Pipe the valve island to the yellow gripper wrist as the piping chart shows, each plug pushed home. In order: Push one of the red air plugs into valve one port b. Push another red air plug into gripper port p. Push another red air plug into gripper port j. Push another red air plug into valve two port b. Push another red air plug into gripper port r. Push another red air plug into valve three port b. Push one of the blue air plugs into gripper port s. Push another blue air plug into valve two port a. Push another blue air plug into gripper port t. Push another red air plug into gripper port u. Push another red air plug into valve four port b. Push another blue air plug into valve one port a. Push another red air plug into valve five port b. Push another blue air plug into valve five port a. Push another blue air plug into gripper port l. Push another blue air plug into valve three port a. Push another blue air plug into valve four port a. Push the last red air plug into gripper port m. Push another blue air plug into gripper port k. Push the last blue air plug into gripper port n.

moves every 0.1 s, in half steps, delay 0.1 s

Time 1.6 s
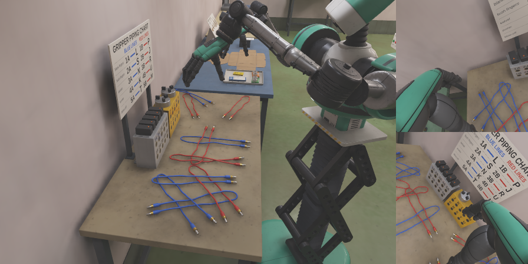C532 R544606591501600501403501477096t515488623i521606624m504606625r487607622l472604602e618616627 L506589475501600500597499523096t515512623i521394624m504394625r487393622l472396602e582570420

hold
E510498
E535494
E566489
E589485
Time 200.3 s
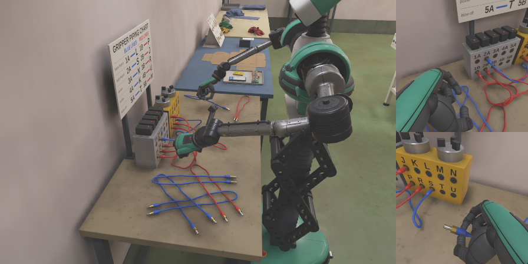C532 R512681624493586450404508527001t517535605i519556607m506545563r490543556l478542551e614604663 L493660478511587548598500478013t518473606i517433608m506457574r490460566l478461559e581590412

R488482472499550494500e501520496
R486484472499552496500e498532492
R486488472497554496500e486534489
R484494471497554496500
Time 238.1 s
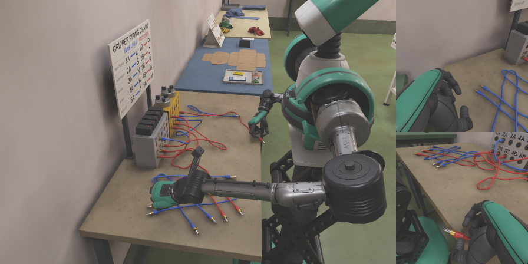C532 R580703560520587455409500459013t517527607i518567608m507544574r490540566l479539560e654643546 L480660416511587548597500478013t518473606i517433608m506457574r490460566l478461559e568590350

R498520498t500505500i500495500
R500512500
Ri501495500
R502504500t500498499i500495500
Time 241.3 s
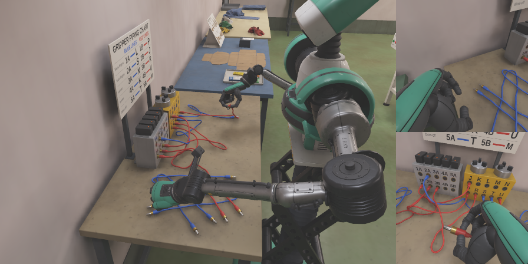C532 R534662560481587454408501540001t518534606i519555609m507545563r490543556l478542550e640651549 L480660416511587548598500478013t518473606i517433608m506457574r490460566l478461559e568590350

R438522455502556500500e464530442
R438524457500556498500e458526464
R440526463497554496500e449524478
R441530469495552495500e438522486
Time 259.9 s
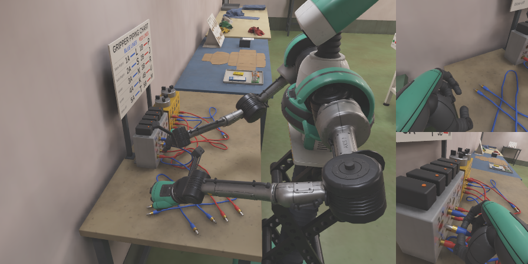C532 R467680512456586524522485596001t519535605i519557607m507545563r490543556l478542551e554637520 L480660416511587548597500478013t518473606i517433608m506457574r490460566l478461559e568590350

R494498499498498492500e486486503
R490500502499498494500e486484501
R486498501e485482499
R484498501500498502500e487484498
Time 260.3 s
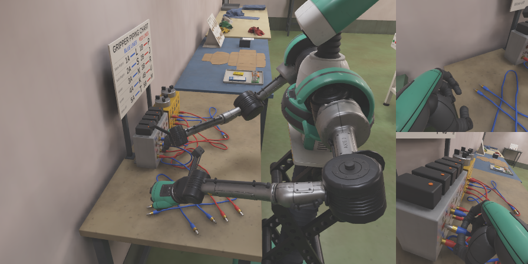C532 R465680511459588523520485597000t518536605i519557607m507545563r490543556l478542551e551634520 L480660416511587548597500478013t518473606i517433608m506457574r490460566l478461559e568590350

R484498501501498504500e490488500
R484496503501500504500e492488502
R484498503501500504500e494492499
hold
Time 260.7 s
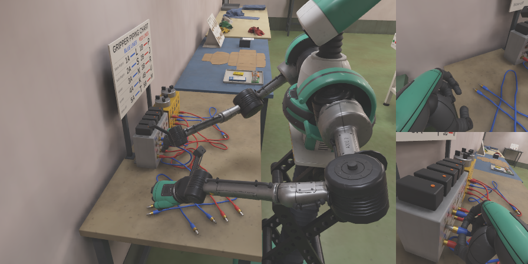C532 R465679512457587523521485597000t517536605i519557607m507545563r490543556l478542551e550633521 L481660416511587548597500478013t518473606i517433608m506457574r490460566l478461559e568590350

Rt504518491i504480486
Rt503519489i504481487
hold
R488498500
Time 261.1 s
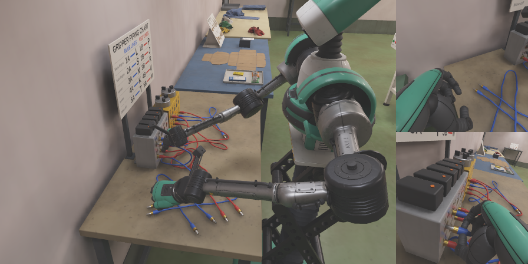C532 R465679512456587523521485597000t516536605i519557607m507545563r490543556l478542551e550633521 L481660416511587548597500478013t518473606i517433608m506457574r490460566l478461559e568590350

R494498499500498498500e495494505
R502500498499498496500e496496511
R508500498499500494500e498498513
R510500500e498500511
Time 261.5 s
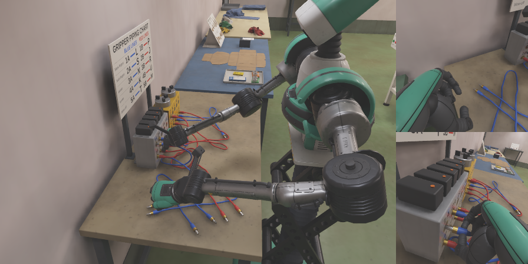C532 R465679511458588522520485597000t516536605i519557607m507545563r490543556l478542551e550632523 L480660416511587548598500478013t518473606i517433608m506457574r490460566l478461559e568590350

R510500500e500500510
R508498498500500498500
hold
hold
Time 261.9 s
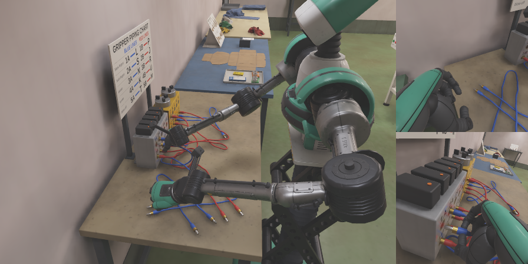C532 R467679511459589522520485597000t516536605i519557607m507545563r490543556l478542551e550632524 L480660416511587548598500478013t518473606i517433608m506457574r490460566l478461559e568590350

hold
R498502502500500498500
R497502505
R493500506499502496500e490484502
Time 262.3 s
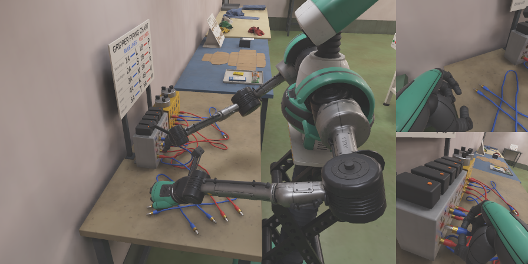C532 R467680512460589522520485597000t516536605i519557607m507545563r490543556l478542551e550632524 L480660416511587548597500478013t518473606i517433608m506457574r490460566l478461559e568590350

R489500506e486480501
R489500504e487484498
R492500502e494490499
R496498501e496494501
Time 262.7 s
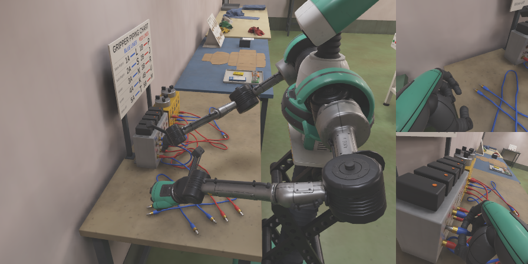C532 R465680512462590523521484597000t516536605i519557607m507545563r490543556l478542551e547629524 L480660416511587548597500478013t518473606i517433608m506457574r490460566l478461559e568590350

Re500496500
hold
hold
hold
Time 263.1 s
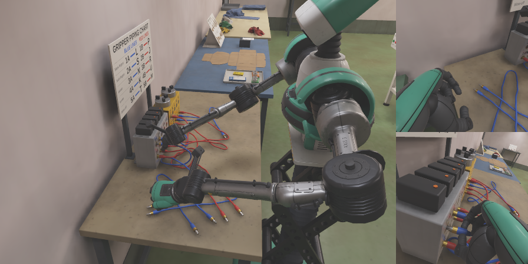C532 R465680513462590522521485597000t516536605i519557607m507545563r490543556l478542551e547628524 L480660416511587548597500478013t518473606i517433608m506457574r490460566l478461559e568590350

R498498498501498504500
R495498497502498508500
R491500498502498508500e497496505
R489500498502500508500e495488503
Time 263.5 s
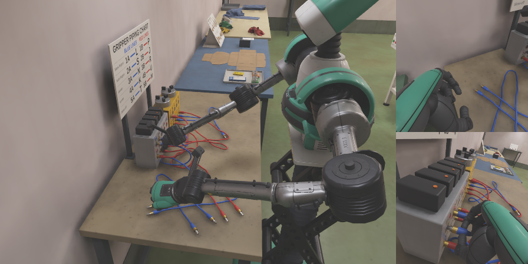C532 R464680512458588523520485597000t517536605i519557607m507545563r490543556l478542551e547629524 L480660417511587548597500478013t518473606i517433608m506457574r490460566l478461559e568590350

R492498500501500504500
hold
hold
hold
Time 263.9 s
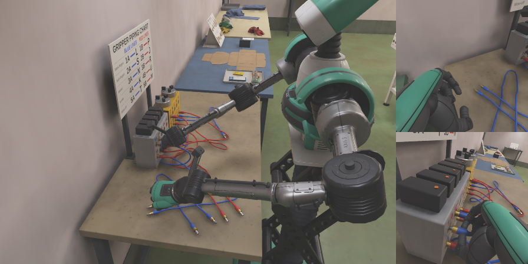C532 R463680512457587523521485597000t517536605i519557607m507545563r490543556l478542551e546628524 L480660416511587548597500478013t518473606i517433608m506457574r490460566l478461559e568590350

R488498502
R478496504500502500500
R472496504
R468496504t505520488i505479487e485468475
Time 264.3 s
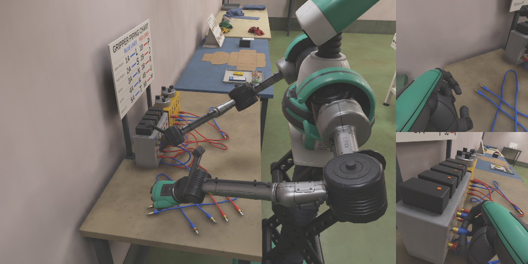C532 R461680513457587523522485596000t515536605i518557607m507545563r490543556l478542551e545625521 L481660416511587548597500478013t518473606i517433608m506457574r490460566l478461559e568590350

R471496506e487472484
R478496504e493484493
R490496502e497494507
R500496500e498500519
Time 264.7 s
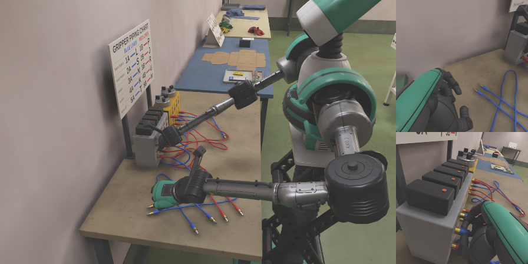C532 R460680513457587523522485596000t513536605i518558608m507545563r490543556l478542551e544623521 L481660416511587548597500478013t518473606i517433608m506457574r490460566l478461559e568590350

R502498500500498500500e500500522
R506498499500496500500e498502521
hold
hold
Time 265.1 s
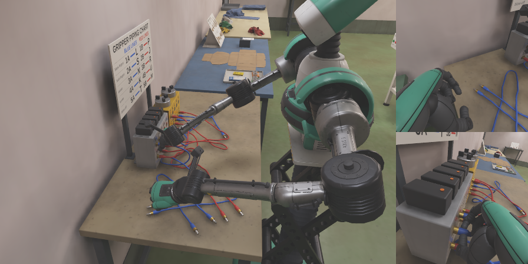C532 R461680513456587523520485597000t515536605i518557608m507545563r490543556l478542551e544623525 L480660416511587548598500478013t518473606i517433608m506457574r490460566l478461559e568590350

hold
R500498500t505518489i504481487m500500501r500500501l500499501
R498500500t503510495i502490493m500499505r500499502l501498503
Rt503499500i500501498m500498508r500499505l501498506e495492503
R500500502500500502500t502495502i499505500m500500506r500498505l501498507
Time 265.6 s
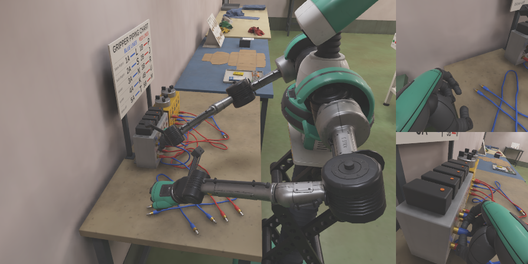C532 R461680513456587522520485597000t515535605i518558608m507544566r490542558l478541553e543623525 L480660416511587548597500478013t518473606i517433608m506457574r490460566l478461559e568590350

R508500500500496508500t503495502i500505500m500500503
R518502498497494515500t502496501i500504500m500500502r500500502
R524504499496492519500t501499500i500501500m500500502r500500503l500500502
R526504499498492519500m500500504r500500503l500500501
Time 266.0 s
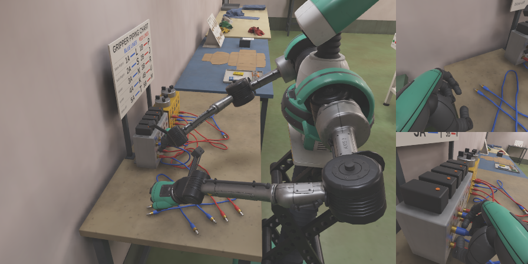C532 R463680512449584520518488598008t518530607i518563608m507544571r490541562l479539559e545626533 L480660416511587548598500478013t518473606i517433608m506457574r490460566l478461559e568590350

R516502499498494513500r499500504
Rr499499504
Rt499501500r500499504
Rt499503500i500497500r500499501
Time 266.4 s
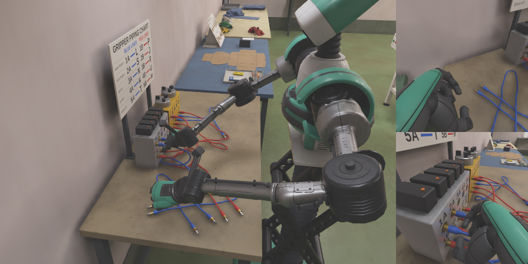C532 R465680512442580517515490598008t518531607i518563608m507544574r490540567l478539560e547628537 L480660416511587548597500478013t518473606i517433608m506457574r490460566l478461559e568590350

Rt499505500i500495500r500500499
hold
Ri500495500
Ri501495500
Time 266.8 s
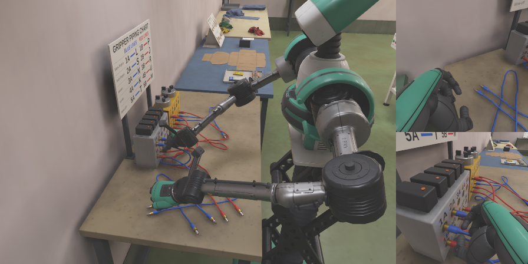C532 R465680512443580517515491598000t517535607i518558608m507544574r490540566l478539560e547628537 L480660416511587548597500478013t518473606i517433608m506457574r490460566l478461559e568590350

Rt501501500i501495500
Rt500502500i500500499
Rt501506496i501492495m500500499r500500498l501500499
Rt502515490i503484489m500500497r500500497l501500497
Rt503520485i505479485
